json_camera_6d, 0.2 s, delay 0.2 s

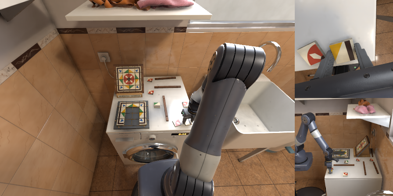R 264 152 785, 0 66 75, 99 -12 11, 44. Base. Camera 711, 0 -66 -75
{"arm": {"position": [0.264, 0.152, 0.785], "rotation": [-0.162, -0.738, 0.655, 0.987, -0.122, 0.108], "gripper": 0.044}, "base": [0.000, 0.000, 0.000]}

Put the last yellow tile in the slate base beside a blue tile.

{"arm": {"position": [0.199, 0.129, 0.757], "rotation": [0.117, -0.743, 0.659, 0.993, 0.086, -0.080], "gripper": 0.039}, "base": [0.000, 0.000, 0.000]}
